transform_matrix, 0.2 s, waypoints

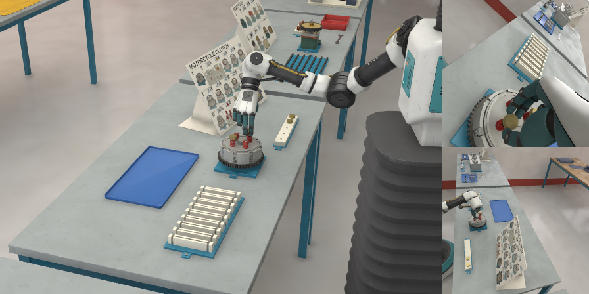R 489 -335 130, 0 0 -100, 18 98 0, 21, tips 15 25 124, 24 61 125, 6 61 126, -10 41 66, -22 39 59. Base. Camera 482 1543 1054, 5 -88 -47, -100 -6 1
matrix: -0.984 0.180 -0.002 0.489 0.180 0.984 -0.003 -0.335 0.001 -0.003 -1.000 0.130; gripper: 0.021; thumb: 0.015 0.025 0.124; index: 0.024 0.061 0.125; middle: 0.006 0.061 0.126; ring: -0.010 0.041 0.066; little: -0.022 0.039 0.059
base: 0.000 0.000 0.000

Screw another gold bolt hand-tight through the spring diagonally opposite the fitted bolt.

matrix: -0.800 0.600 -0.004 0.489 0.600 0.800 -0.001 -0.335 0.002 -0.003 -1.000 0.129; gripper: 0.003; thumb: 0.016 0.043 0.119; index: 0.023 0.054 0.122; middle: 0.006 0.051 0.122; ring: -0.010 0.041 0.063; little: -0.021 0.039 0.056
